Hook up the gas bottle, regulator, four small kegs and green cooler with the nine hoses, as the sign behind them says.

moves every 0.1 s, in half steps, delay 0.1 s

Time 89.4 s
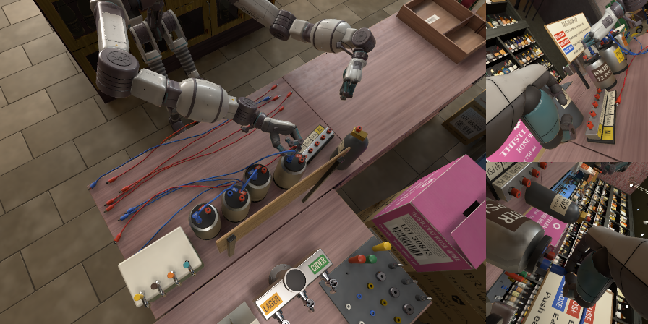C566 R559732359541515410591501541000t519546634i527567637m509555586e410673397 L622748440489588454521547585010t524464633i526420635m508446593e562754557

R499520496t506509496
R499512496i502490494
R499500496t507510496
R499494496t506511495i501489493
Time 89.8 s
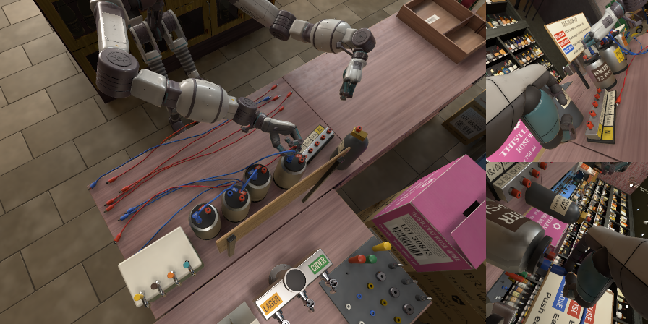C566 R559731359541515410591501541000t519545634i528567637m509555586e409674397 L622748440489588454521547585010t524464633i526420635m508446593e562754557

R499496498
Rt504511494i502489493m500500499
Rt504512494m500500498
Ri502488493
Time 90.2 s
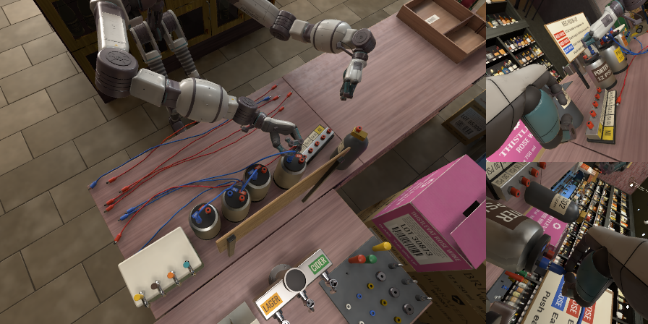C566 R559731358541516410591502541000t521546634i527566636m509555585e409672397 L622748440489588454521547586010t524464633i526420635m508446593e562754557

R498502499i503487492
R498506499t505513493
R498514499m500500499
R498522499t505514492i503486491
R498532499t505515492
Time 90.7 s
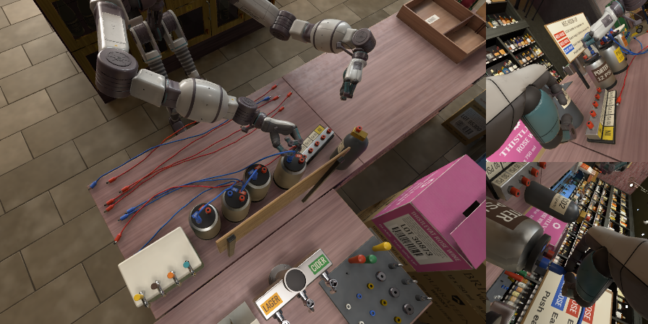C566 R559731358541515410591501541000t521546634i527566636m509555584e409673397 L622748440489588454521547585010t524464633i526420635m508446593e562754557

R498538499i503485491m500500499
R499538498t505516491i503484490
R501538498e504514499
Rt506517490i503482488m500501499e504504501
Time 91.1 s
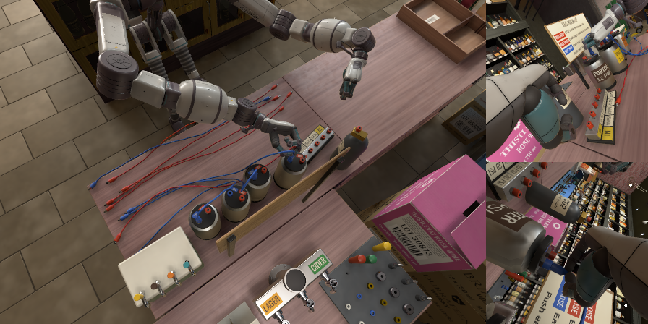C566 R559732358541514410591501541000t520546634i528567637m509555583e409676397 L622748441489588454521548585010t524464633i526420635m508446593e562754557

R496526499
R494516498
R494506498t507518489i503480486m500500499
R494498498
